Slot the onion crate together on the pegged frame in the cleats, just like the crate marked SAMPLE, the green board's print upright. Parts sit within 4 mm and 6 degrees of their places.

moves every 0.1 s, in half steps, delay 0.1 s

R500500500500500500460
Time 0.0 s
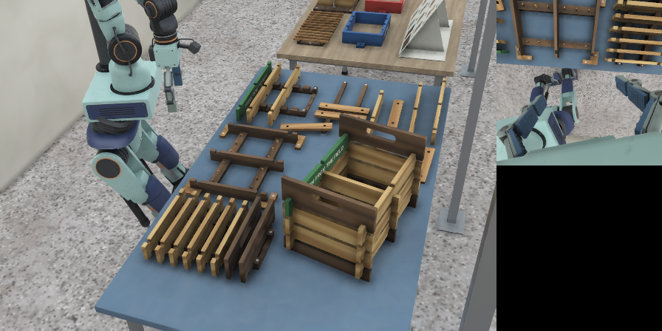C538 R432714610499600500497500400138e371613664

R514500499500500500460
R538500498500500500460
R564504504500500500460
R583514512500502500460
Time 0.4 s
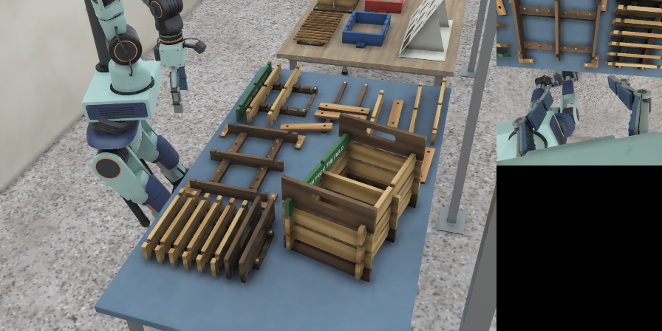C538 R438714610499600500497500400109e376612665

R590524523498502499460
R591532533497504498460
R587540542497504496500
R582544546500504496500
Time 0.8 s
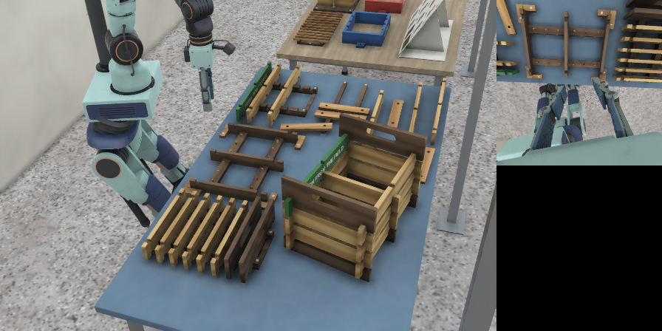C538 R458720616499600499495499400051e401612673

R572554556500504496500
R554562567498506495500
R547562568498506495500
R555558565500506496500
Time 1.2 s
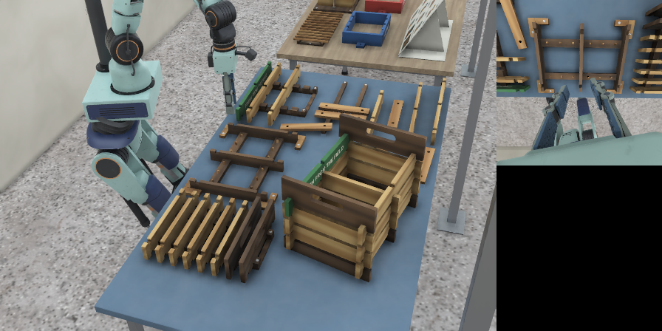C538 R472733629502600499491499400048e415616679

R571554558500506496500
R579548551e565536535
R583546549500504496500
R584544547500504496500
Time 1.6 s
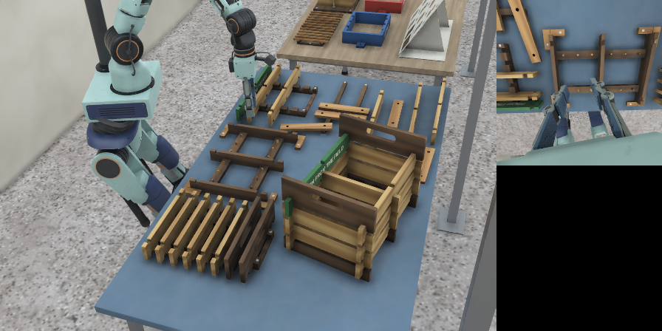C538 R487745641503600498488499401048e428622686

R585542545499504497500
R586544546499504497500
R584544547498504495500
R584544547498504495500
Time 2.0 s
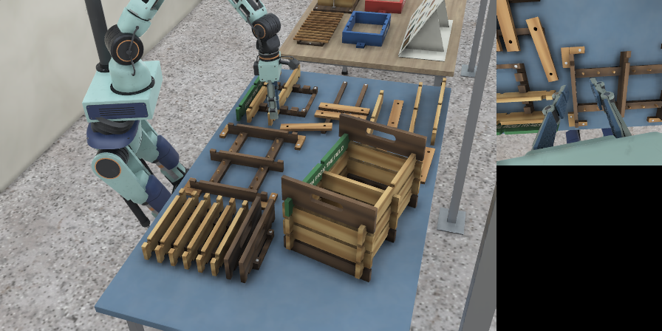C538 R506755652504600497484498401048e441632693

R585544548500504496500e551558527
R585544545500504496500e550562526
R574548540
R559552533499502497500
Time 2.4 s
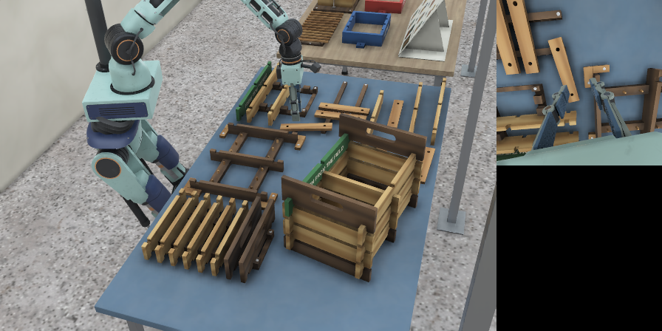C538 R524766662506600497481498402048e453646699

R538540519
R517516507500502496500
hold
hold
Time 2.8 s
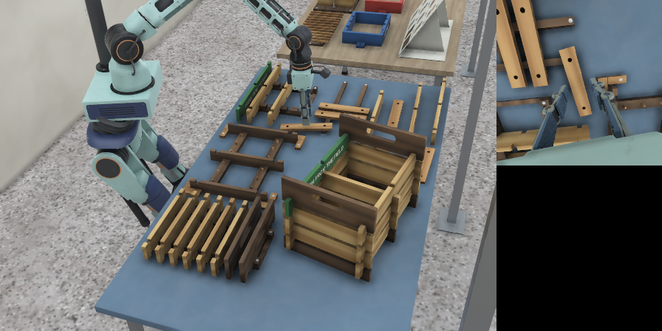C538 R530773666507600496479498402048e459654700

R500500500
hold
R497502501
R494516506502500501500
R493528512503500502500
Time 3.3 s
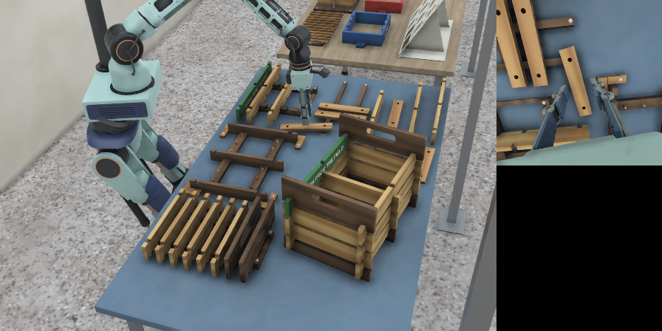C538 R530773666508600496480498402048e458654700

R496530507
R499528502
R503524499
R503520499
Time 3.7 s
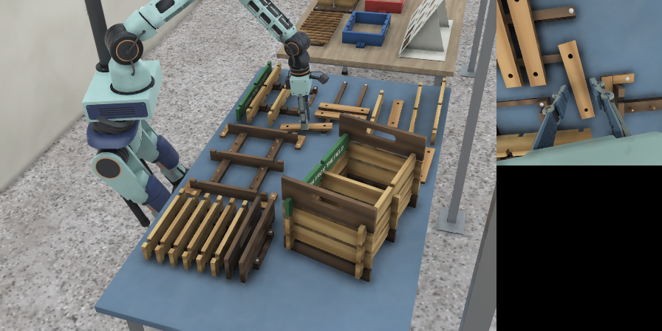C538 R529779668507600498480499402048e460657700

R500512500
hold
hold
hold
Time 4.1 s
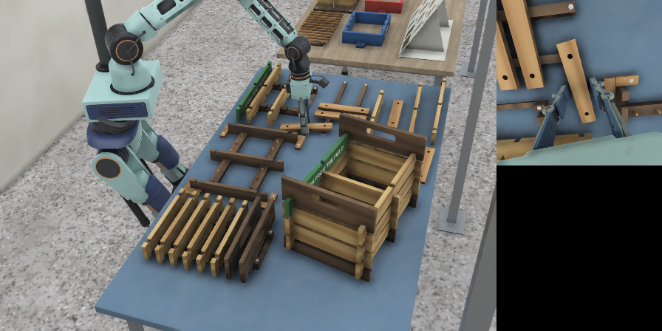C538 R529782668507600498480499402048e461658699

R501500498500500500460
R500500500500500500460
R500500500500500500460
R500498500500500500462
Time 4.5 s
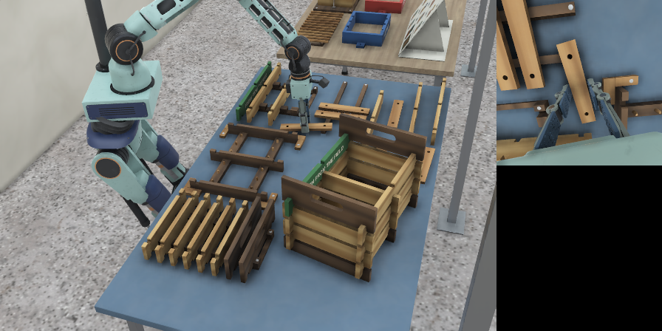C538 R529782668507600498480499402034e461658699

hold
hold
R500496500
R500474500
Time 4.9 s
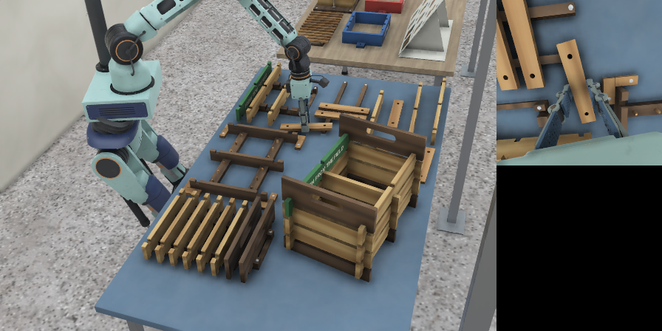C538 R530781668507600498480499402033e461658699

R495452497
R478440485496502503500
R458442472490506506500e469464519
R435456456486508508500e466468527
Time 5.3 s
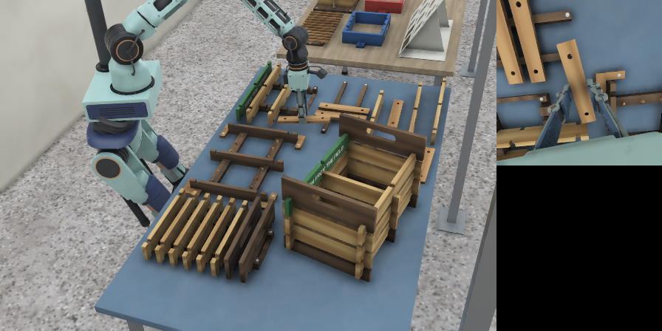C538 R527771665506600496478497402033e457652700

R420472446483508509500
R414484437481508510500
R414492437480510512500
R413500439480510512500
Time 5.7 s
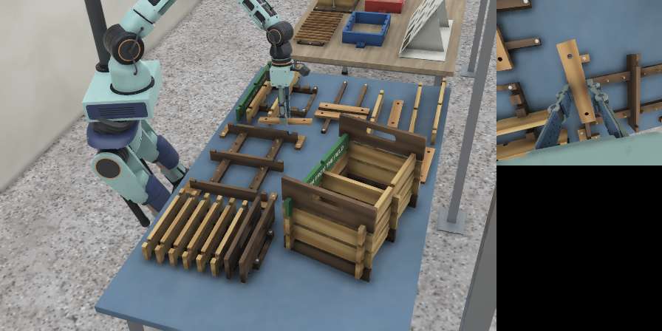C538 R509765653500598483473483405033e450645704

R413508439480510512500
R411514438480510512500e498516529
R416520441480508512500
R431530452483506509500
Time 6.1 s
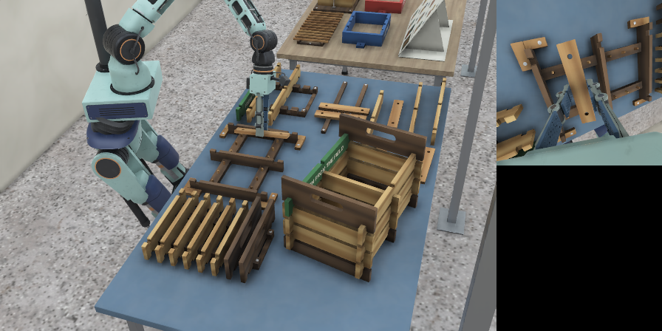C538 R490767639490595469468467411033e448645709

R450534463489506508500
R474522481493504505500
R493506496
R499500502
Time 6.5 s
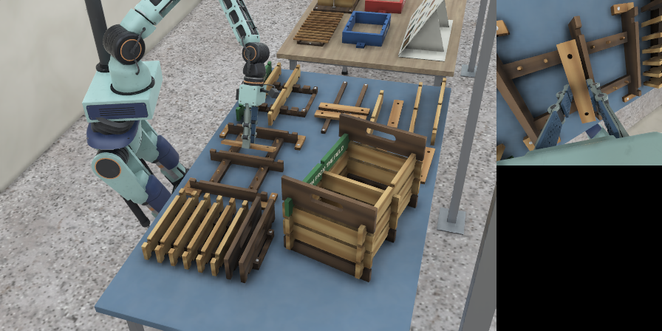C538 R481772633485591462467459415033e451650711

hold
R501502498
R504504493
R506508490502498501500
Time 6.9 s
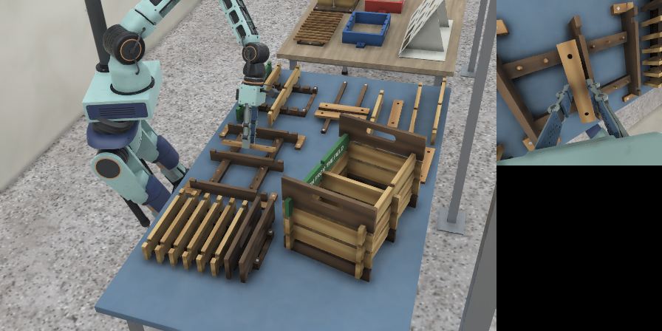C538 R481773633485591462467459415033e451651712

R504514493
R501518498
R500520500
R500520500
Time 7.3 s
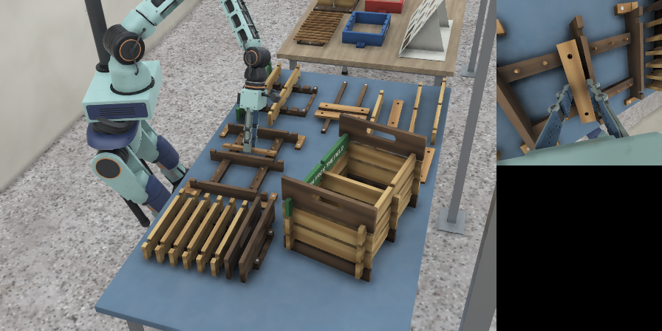C538 R482776631485591462468460414033e453652710

R500512500
hold
hold
R500500500500500500510
R500500500500500500505
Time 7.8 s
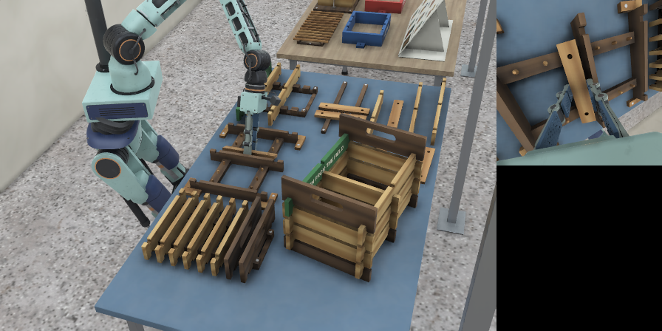C538 R482778631485591463468460414033e454654709

hold
hold
R500494500
R502474505
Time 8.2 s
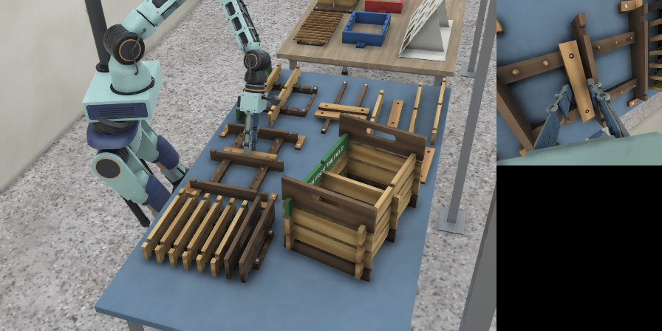C538 R482778631485592463468460414038e454654709

R510454515501502498500
R533452530506512497500
R556462543512524495500e499500506
R573474553513530493500
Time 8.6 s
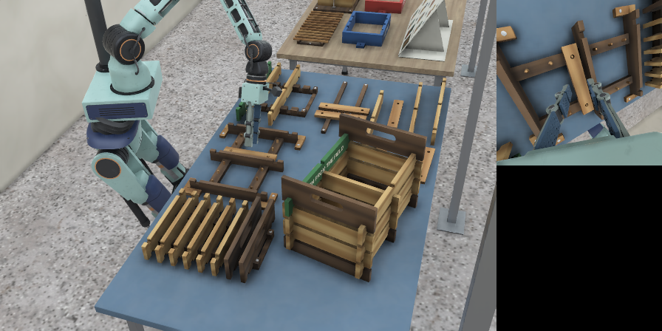C538 R485770635485592465464462415038e451650711

R577484559514532492500
R580490561515532490500
R581492560516532488500
R583494561515532486500
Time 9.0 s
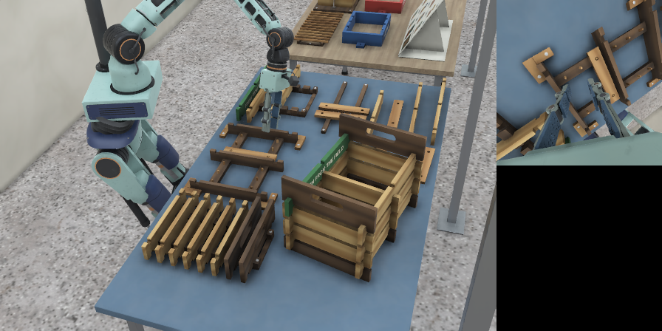C538 R501766648484596478443473423038e454653710

R581496560513532485500
R580496561513532485500
R582498562513532485500e515526497
R585496562512534484500
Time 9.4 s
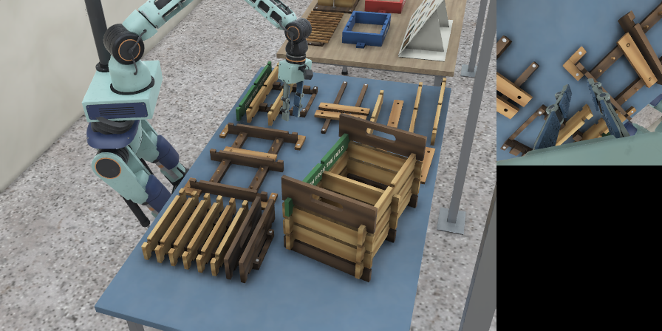C538 R519765661489599491423486437038e458657707

R581496560510532483500
R579496559508532482500
R581496560508532482500
R583496561508532482500
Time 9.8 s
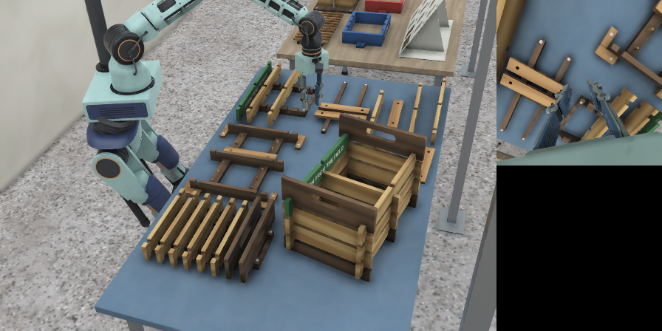C538 R537764675500600500409500459038e461664707

R583496561506532481500
R583502561505532480500
R583506561503532479500e512546516
R579512556502530480500e513552514
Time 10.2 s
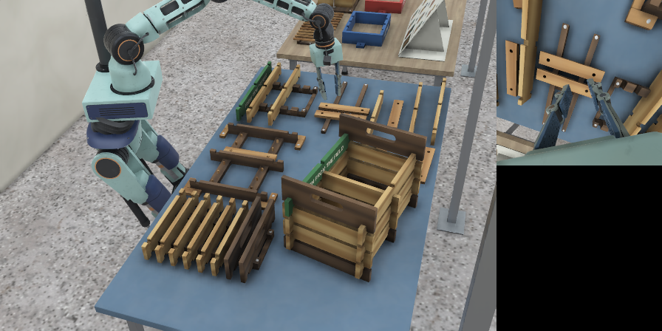C538 R555763688513599502402513482038e464671708

R567516549503524483500e512548507
R538510526501514489500
R512504507
hold
